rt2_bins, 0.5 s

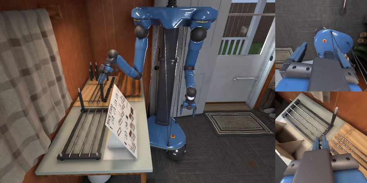R 432 -441 1033, 58 -27 -77, -40 -92 2, 11. L 232 231 713, 0 0 -100, 10 -100 0, 94. Base. Camera 1357 120 1549, -83 -24 -50, -28 96 -1

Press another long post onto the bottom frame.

0 154 169 115 133 132 162 254 128 128 128 128 128 128 0 128 128 128
